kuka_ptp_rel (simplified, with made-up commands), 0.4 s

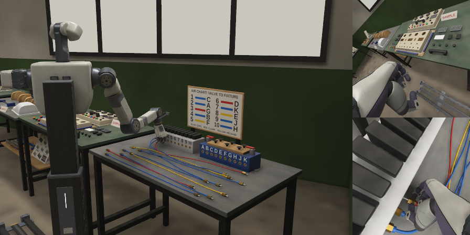R joints 13 19 31 76 0 -95 115, 449 -556 33, 48 17 -86, -72 -48 -50, 0, tips 17 39 104, 18 62 107, 7 45 62, -10 42 56, -22 42 51. L joints 89 68 -94 127 54 -69 66, 502 253 317, 0 0 -100, -100 0 0, 15, tips 17 -25 106, 17 -68 107, 6 -44 74, -10 -40 66, -21 -39 60. Torso joints 884. Base. Camera -1789 -329 728, 96 -15 -22, -15 -99 0

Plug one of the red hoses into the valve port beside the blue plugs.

R: PTP_REL {A1 -0.02, A2 -0.01, A3 -0.12, A4 -0.05, A5 -0.22, A6 0.27, A7 0.12}
L: GRIP(16.1)
